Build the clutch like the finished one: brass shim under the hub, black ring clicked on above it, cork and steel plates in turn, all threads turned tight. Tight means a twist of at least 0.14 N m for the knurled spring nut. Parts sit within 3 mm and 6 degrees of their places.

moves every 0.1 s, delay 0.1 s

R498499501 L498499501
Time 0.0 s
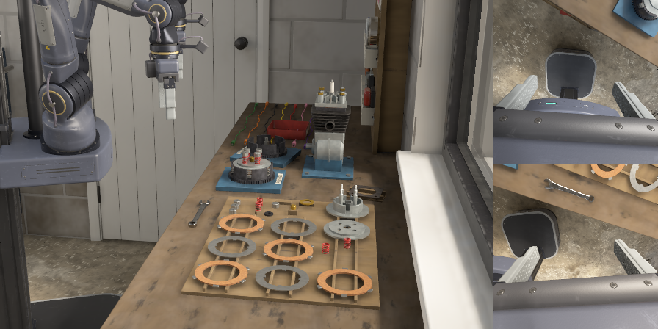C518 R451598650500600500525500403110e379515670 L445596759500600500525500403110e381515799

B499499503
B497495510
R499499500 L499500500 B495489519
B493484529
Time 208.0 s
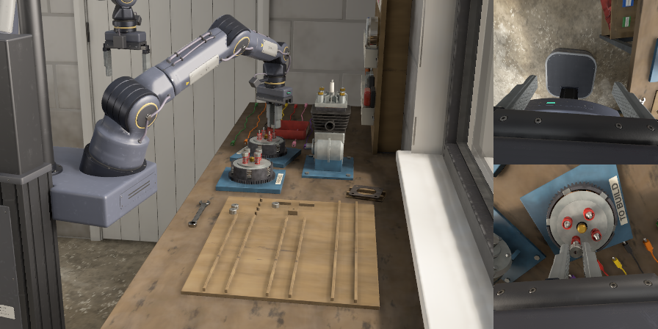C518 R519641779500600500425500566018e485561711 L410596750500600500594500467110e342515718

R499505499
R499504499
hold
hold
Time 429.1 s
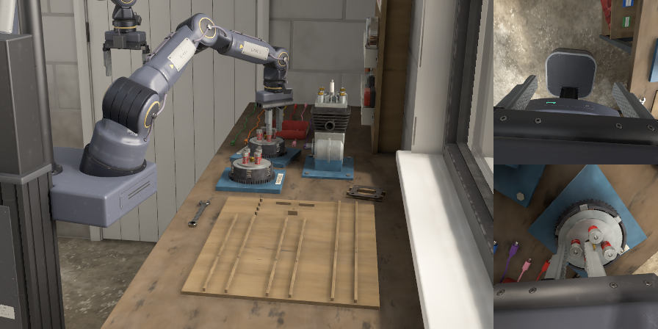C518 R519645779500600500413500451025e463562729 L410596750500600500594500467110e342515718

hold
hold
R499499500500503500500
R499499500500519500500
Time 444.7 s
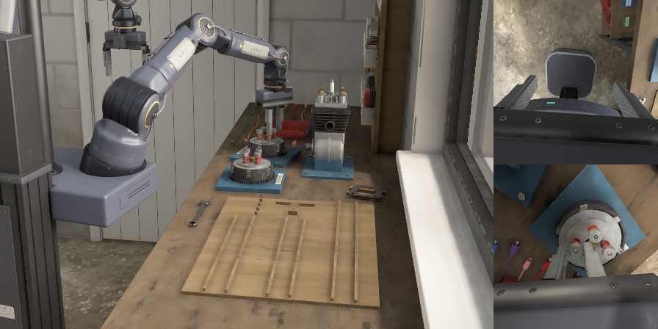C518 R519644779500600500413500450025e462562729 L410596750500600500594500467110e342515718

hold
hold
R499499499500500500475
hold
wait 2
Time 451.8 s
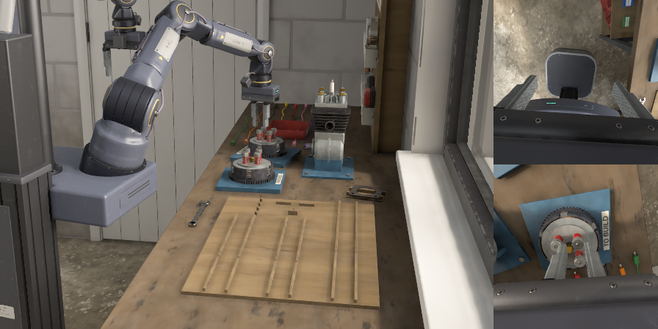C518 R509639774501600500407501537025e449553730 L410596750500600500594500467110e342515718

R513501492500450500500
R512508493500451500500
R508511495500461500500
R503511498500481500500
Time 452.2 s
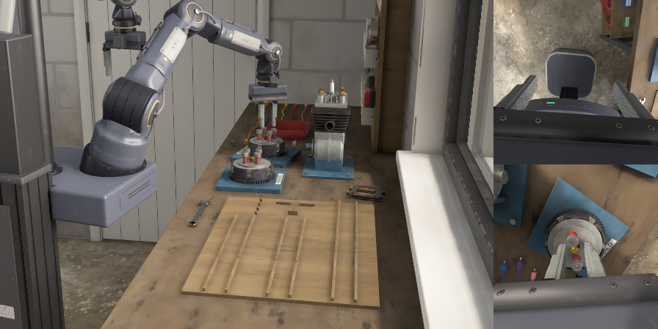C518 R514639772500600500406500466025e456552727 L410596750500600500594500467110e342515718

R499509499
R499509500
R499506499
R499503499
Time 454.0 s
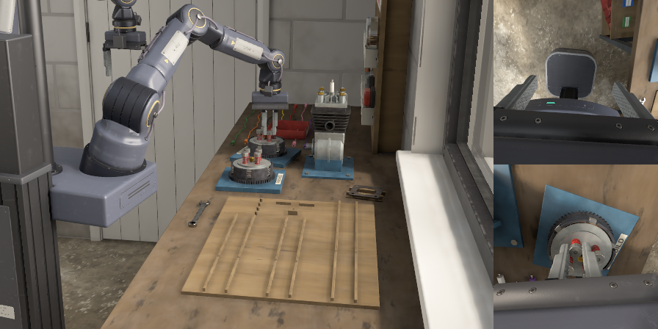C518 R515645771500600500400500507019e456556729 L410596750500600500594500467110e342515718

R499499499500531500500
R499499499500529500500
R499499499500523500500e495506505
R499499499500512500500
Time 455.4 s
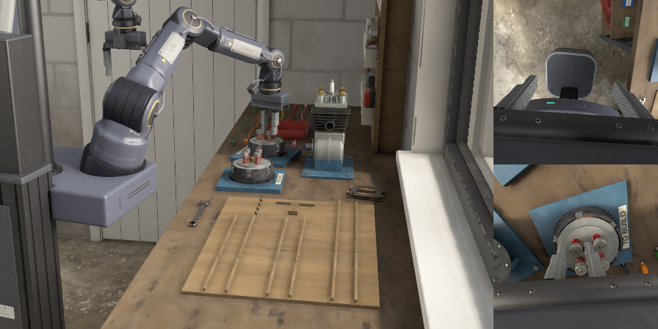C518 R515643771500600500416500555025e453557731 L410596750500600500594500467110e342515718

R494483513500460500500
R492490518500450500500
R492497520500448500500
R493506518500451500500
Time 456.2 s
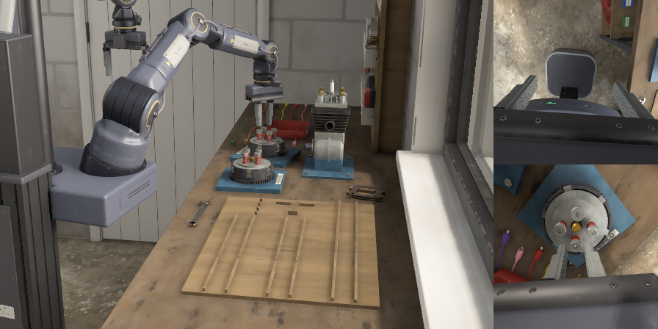C518 R511641783500600500413500451025e457559730 L410596750500600500594500467110e342515718

R499508499
hold
R499501500
hold
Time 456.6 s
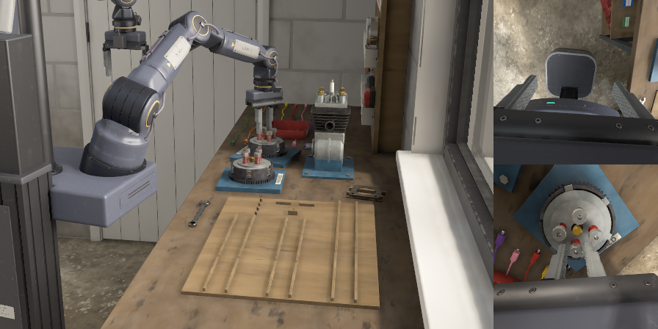C518 R511645783500600499413500450025e458560731 L410596750500600500594500467110e342515718

hold
R499499499501500500475
hold
R499499499500500500500
Re498504502
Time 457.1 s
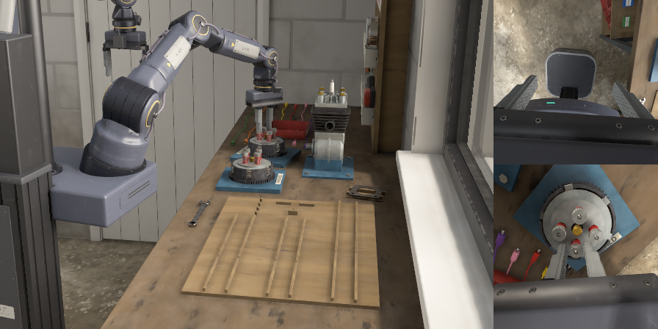C518 R511645783500600500413500451025e458560731 L410596750500600500594500467110e342515718

R499499499
hold
R499499499500503500500
R499499499500519500500
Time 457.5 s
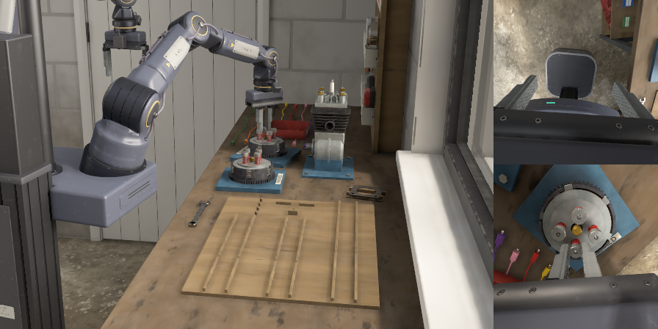C518 R511645783500600500413500451018e457561731 L410596750500600500594500467110e342515718

R499499499500536500500
R499499499500545500500
R499499499500545500500
R499499499500539500500
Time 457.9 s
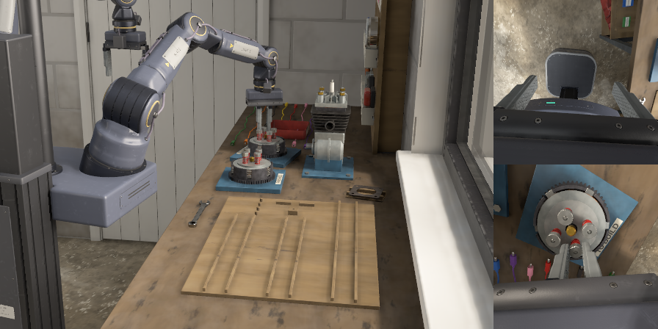C518 R511645783500600500400500491018e456562732 L410596750500600500594500467110e342515718

R499499500500534499500
R499499500500530499500
R499499499500527500500
R499499499500517500500
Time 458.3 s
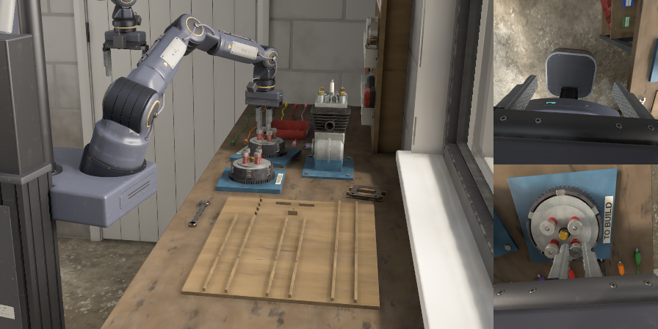C518 R511645783500600500409500542018e454563734 L410596750500600500594500467110e342515718

hold
hold
hold
R499499499501501500510
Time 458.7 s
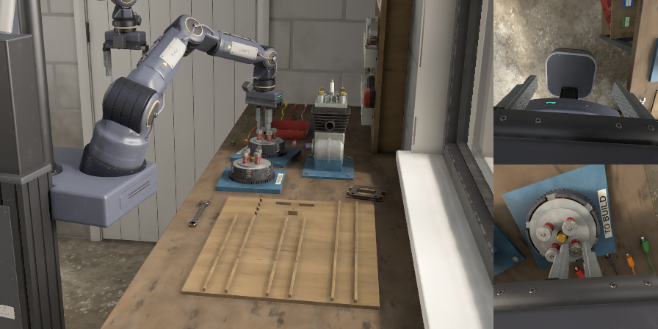C518 R511645783500600500416500554018e454563734 L410596750500600500594500467110e342515718

R499499499501501500507
hold
hold
R500494499
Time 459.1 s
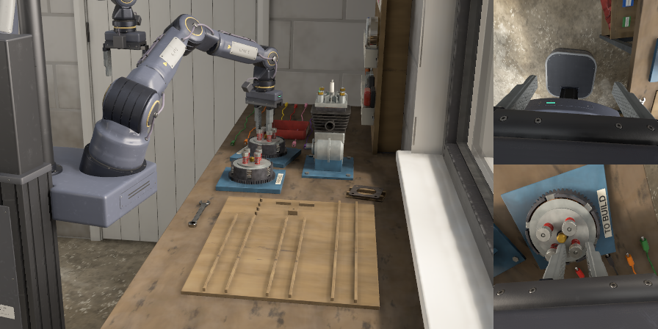C518 R511645783500600500417500555028e454563734 L410596750500600500594500467110e342515718

R500486499
R498481497500489500500e497493498
R495482492500469500500
R493488488500454500500
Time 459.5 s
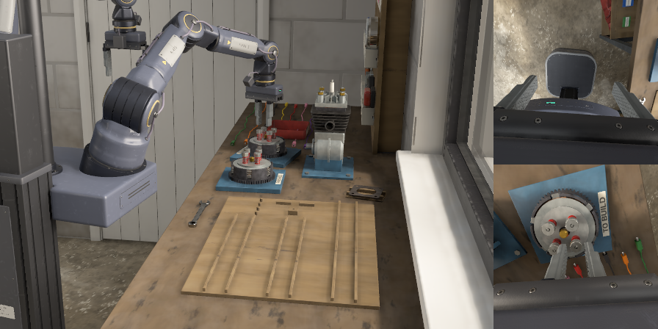C518 R511639782500600500411500545025e453561733 L410596750500600500594500467110e342515718

R492494486500449500500
R493502485500450500500
R494508487500451499500
R495511491500462499500
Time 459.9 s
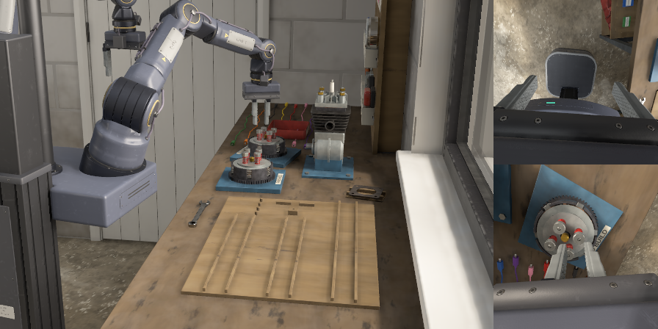C518 R508639776500600500403500474025e452553729 L410596750500600500594500467110e342515718

R497510496500480500500
R499509498
R499509499
R499507499
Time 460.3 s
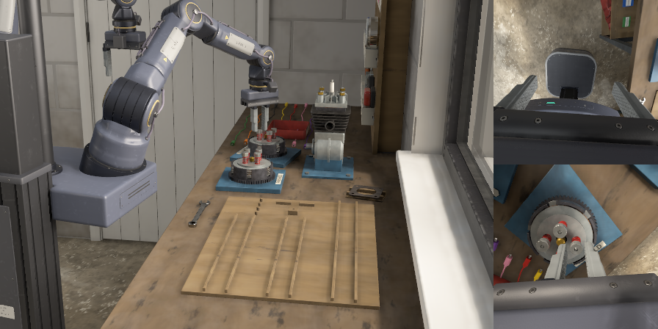C518 R507643775500600500413500450025e453551728 L410596750500600500594500467110e342515718

hold
R499500499500493500500
R499499499500480500500
R499499499500478500500
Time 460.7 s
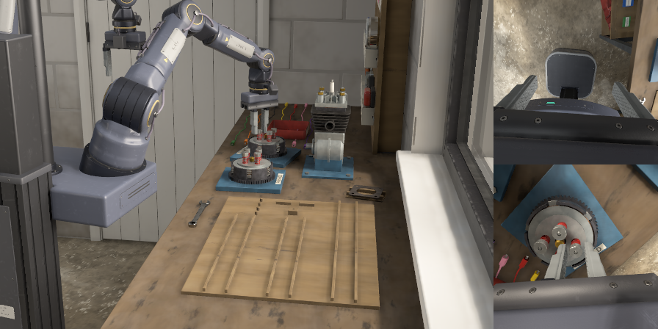C518 R507645775500600500417500444025e454552728 L410596750500600500594500467110e342515718

hold
R499499500500497500500
hold
hold
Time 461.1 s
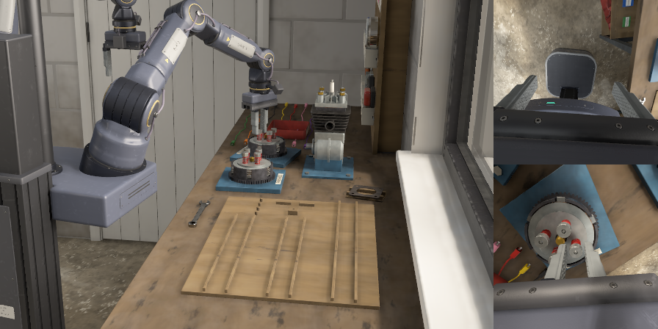C518 R507645775500600500428500431025e455552727 L410596750500600500594500467110e342515718

R499499499500500500475
hold
hold
hold
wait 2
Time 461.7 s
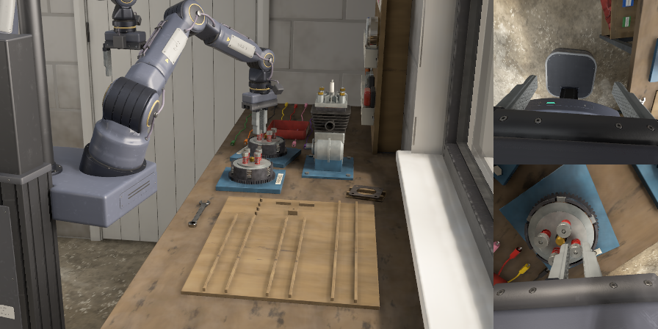C518 R507645775500600500428500431018e455552727 L410596750500600500594500467110e342515718

R499499499500506499500
R499499499500517499500
R499499499500519500500
R499499499500511500500
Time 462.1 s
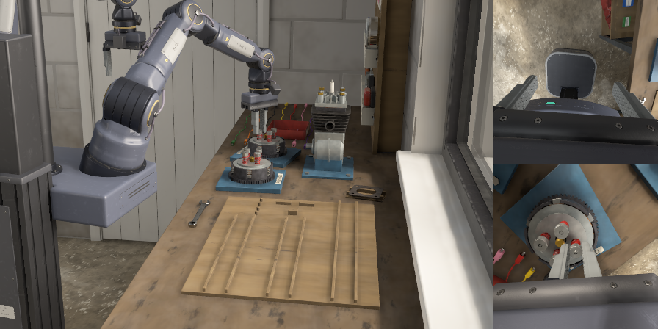C518 R507645775500600500418500442018e454552728 L410596750500600500594500467110e342515718

hold
hold
R499499499500501500510
R499499499500501500507
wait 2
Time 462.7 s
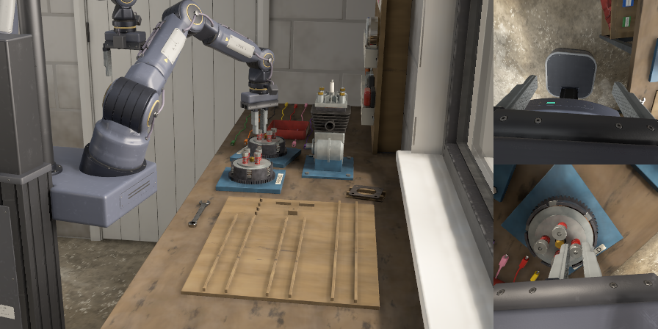C518 R507645775500600500415500447018e454552728 L410596750500600500594500467110e342515718

hold
hold
R499497500
R499490500
R502482500
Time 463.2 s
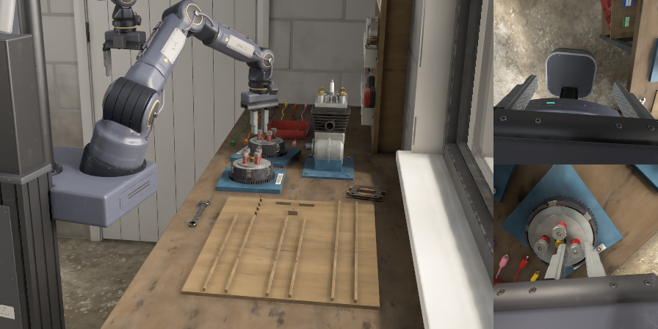C518 R507644775500600500415500447025e454552728 L410596750500600500594500467110e342515718

R514480504500501500500
R526484508500502500500
R528498509500503500500
R520510507
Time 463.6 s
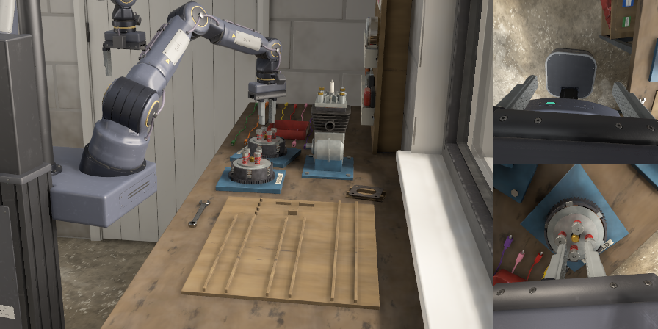C518 R515637777500600500414500449025e458554727 L410596750500600500594500467110e342515718

R510513503
R503510501
R499509500
R499508499
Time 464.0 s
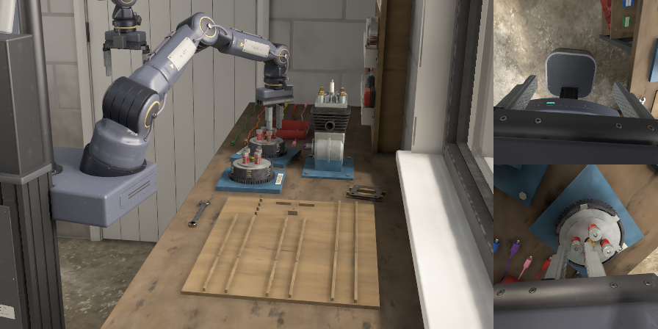C518 R519643779500600500413500450025e463561729 L410596750500600500594500467110e342515718

R499505499500501500500
R499501499500499500500
R499499499500488500500e499502501
R499498499500479500500
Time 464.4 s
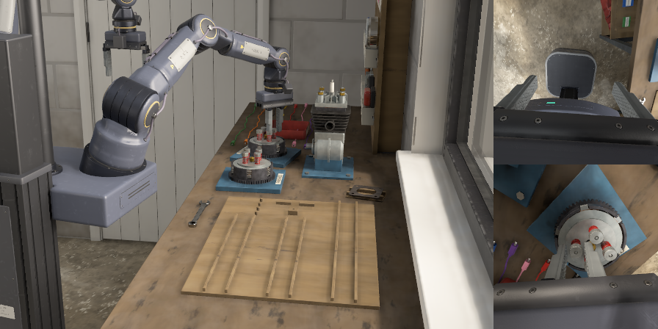C518 R519645779500600500415500448025e463562729 L410596750500600500594500467110e342515718

R499499500500484500500
hold
R499499499
hold
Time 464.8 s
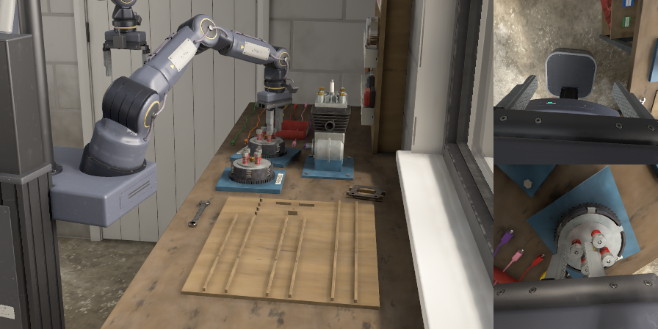C518 R519645779500600500426500433025e463562729 L410596750500600500594500467110e342515718

R498499499501500499475
hold
R499498499500500500500
hold
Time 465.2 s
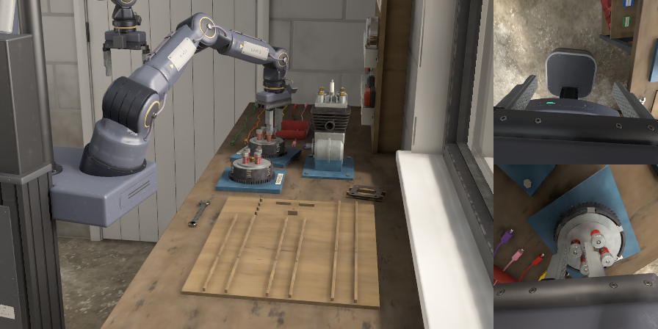C518 R519645779500600500426501433021e463561729 L410596750500600500594500467110e342515718

hold
hold
R499499499500502500500
R499499499500511500500
R499499499500519500500
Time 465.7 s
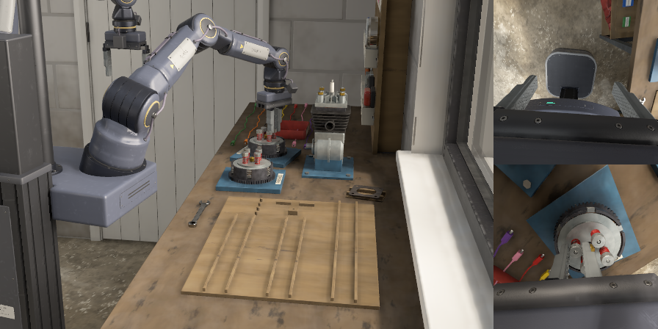C518 R519645779500600500424500435018e463562729 L410596750500600500594500467110e342515718

R499499500500515500500
hold
hold
R499499500500507499500
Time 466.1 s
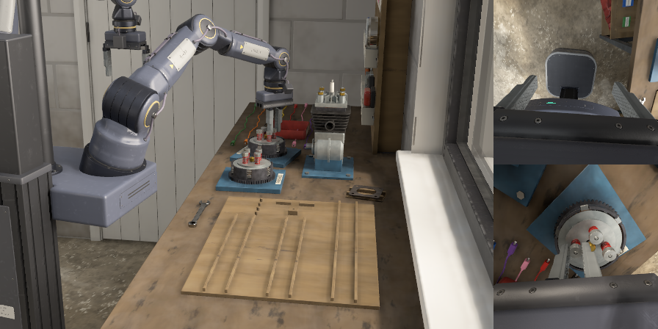C518 R519645779500600500414500449018e463562730 L410596750500600500594500467110e342515718

R499499500500513499500
R499499500500510500500
hold
hold
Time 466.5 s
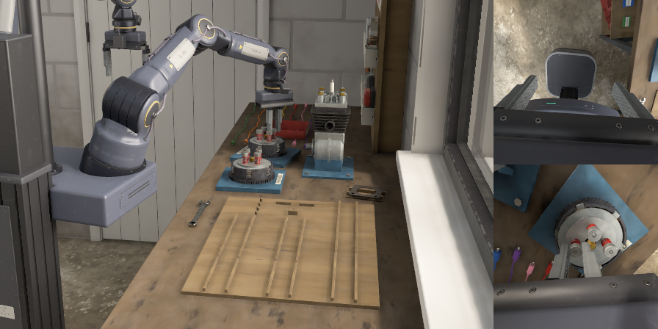C518 R519645779500600500409500459018e462562730 L410596750500600500594500467110e342515718

R500499499501504500500
R500499499501506500500
R500499499500505499500
hold
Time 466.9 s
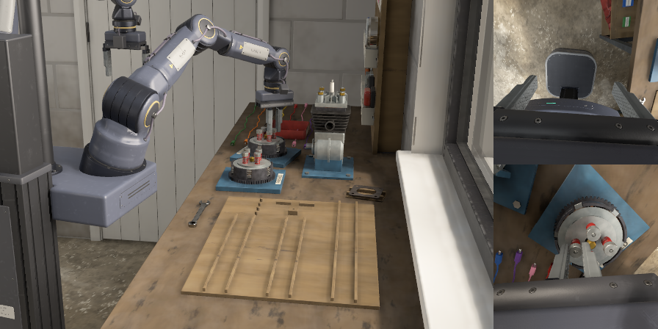C518 R519645779500600500407500464018e462562730 L410596750500600500594500467110e342515718

hold
R499499499500504500500
R499499499500507500500
hold
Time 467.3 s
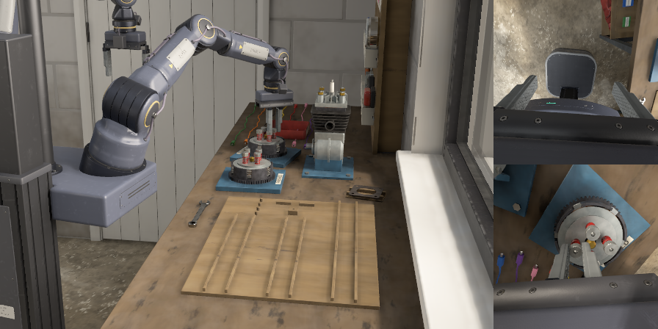C518 R519645779500600500405500468018e462562730 L410596750500600500594500467110e342515718

hold
R499499499500501500510
R499499499500501500507
hold
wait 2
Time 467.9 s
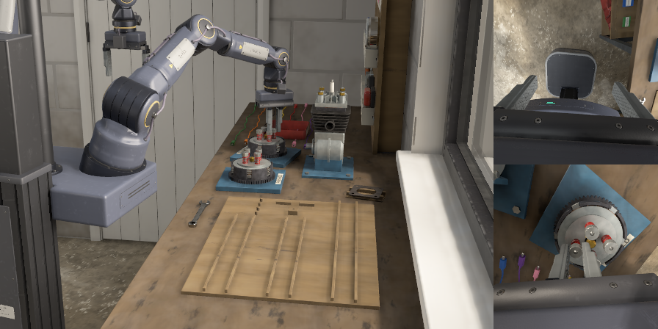C518 R519645779500600500404500470022e462563730 L410596750500600500594500467110e342515718

hold
R499497500
R499490500
R498483500500499500500
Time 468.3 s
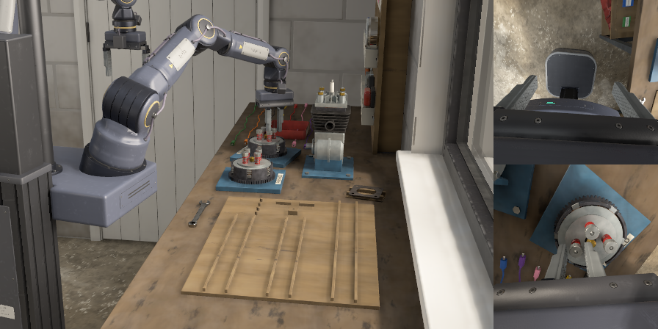C518 R519644779500600500404500471025e462563730 L410596750500600500594500467110e342515718

R490481503500493500500
R482486507500487499500
R480496508500485500500
R483507507500487500500
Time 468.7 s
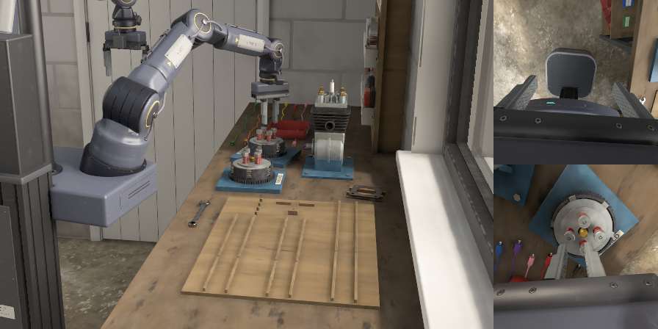C518 R514638781500600500409500459025e459559729 L410596750500600500594500467110e342515718

R490512503500492500500
R495510501
R499509499
R499508499
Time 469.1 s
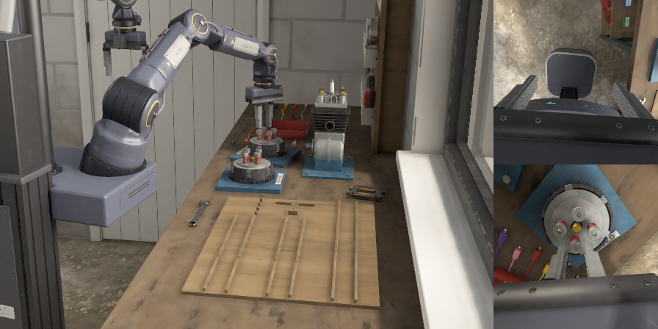C518 R511643783500600500413500451025e457559731 L410596750500600500594500467110e342515718

R499505499
R499501499500497500500
R500499499500483500500
R500499499500471500500
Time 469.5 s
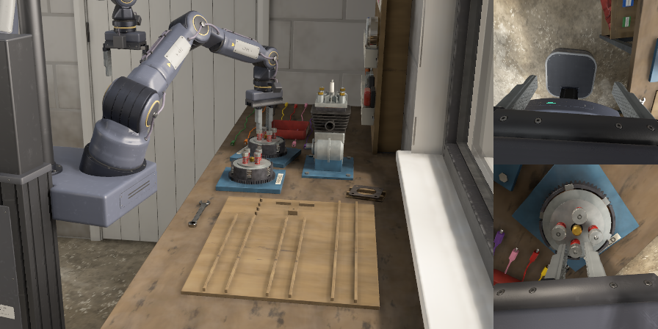C518 R511645783500600500415500447025e458560731 L410596750500600500594500467110e342515718

R499499500501477500500
hold
R499499499500499500500
hold
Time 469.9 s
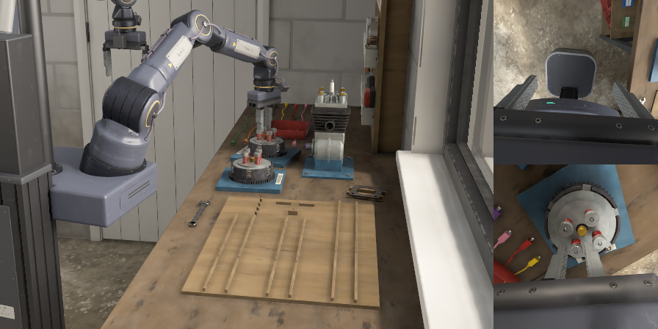C518 R511645783500600500432500427025e459559730 L410596750500600500594500467110e342515718

R499499499500500500475
hold
hold
hold
hold
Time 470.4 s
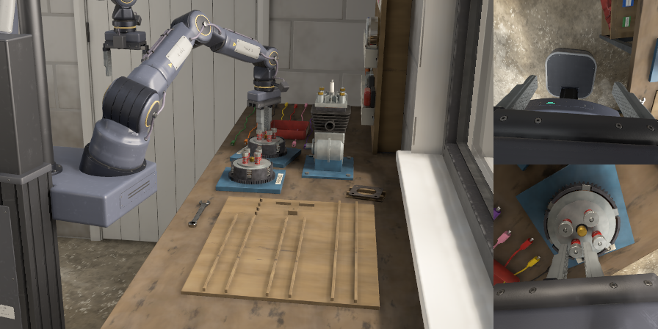C518 R511645783500600500432500427019e459559730 L410596750500600500594500467110e342515718

hold
R499499499500502500500
R499499499500509500500
R499499499500514500500
R499499499500511500500
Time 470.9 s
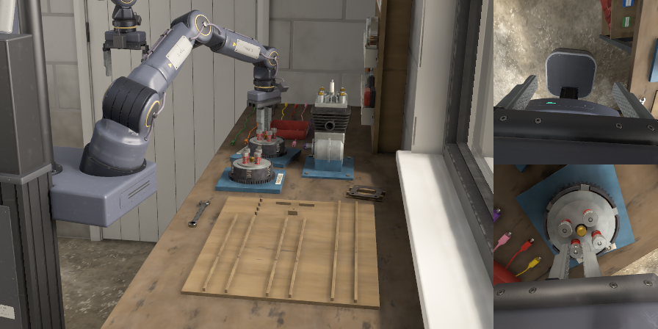C518 R511645783500600500428500430018e459559730 L410596750500600500594500467110e342515718

hold
hold
R499499499500504499500e496503503
R499499499500507499500
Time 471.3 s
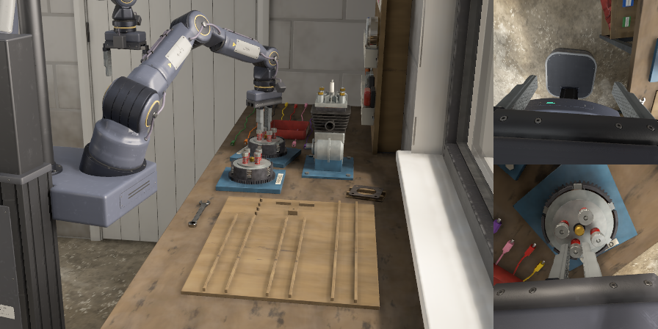C518 R511645783500600500422500437018e459560730 L410596750500600500594500467110e342515718

R499499499500505500500
hold
hold
R499499499500504500500
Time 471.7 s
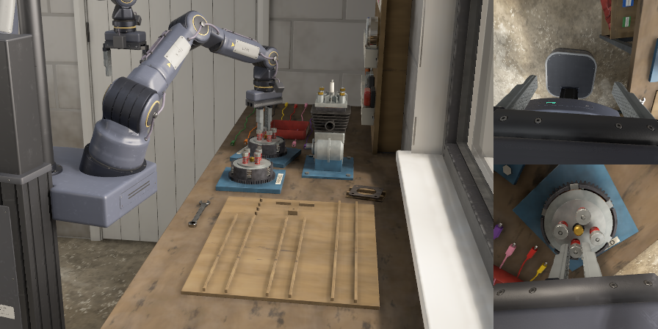C518 R511645783500600500419500442018e458560731 L410596750500600500594500467110e342515718

R499499499500507500500
hold
hold
hold
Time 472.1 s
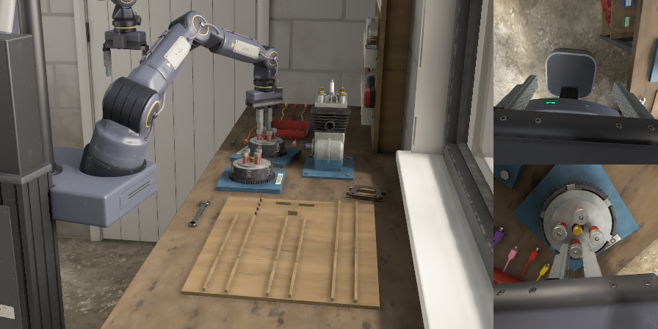C518 R511645783500600500415500447018e458560731 L410596750500600500594500467110e342515718

R499499500500501500510
R499499500500501500507
hold
hold
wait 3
